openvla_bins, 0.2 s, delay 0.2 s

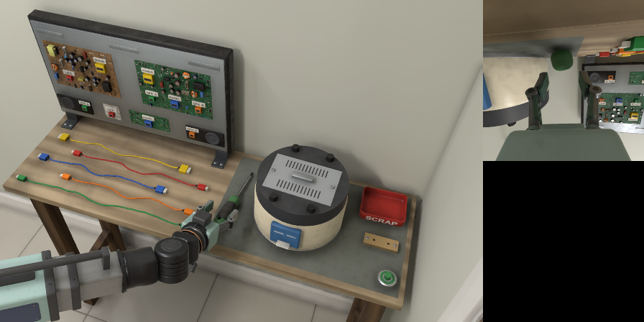R -49 121 1162, 40 -35 85, -90 -32 30, 54. Base. Camera 986, 0 -68 -73

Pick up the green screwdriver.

129 132 136 128 128 128 145 128 128 128
